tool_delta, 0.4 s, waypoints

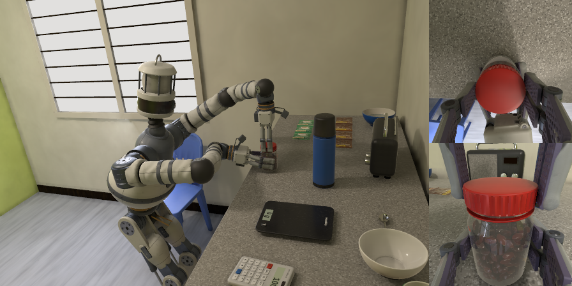R 165 614 1270, 96 21 -17, -18 0 -98, 64. L 160 545 1271, 1 100 -1, -30 -1 -95, 63. Camera 655, -4 38 93, 99 10 0

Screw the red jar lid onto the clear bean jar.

R499499500502500500490 L500500502501500502518
